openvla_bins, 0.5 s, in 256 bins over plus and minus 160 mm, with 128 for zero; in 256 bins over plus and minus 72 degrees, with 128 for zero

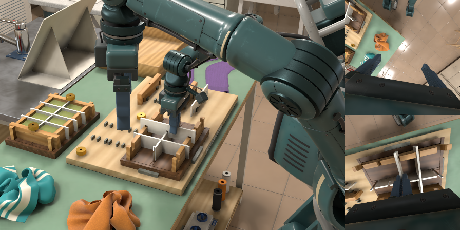R 5 39 1410, -4 85 53, -37 48 -80, 4. L -82 -19 835, -3 85 52, 5 52 -85, 110. Base. Camera 867, 3 -85 -52

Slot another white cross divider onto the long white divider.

128 141 136 128 128 128 0 128 128 128 128 128 128 255 128 128 128
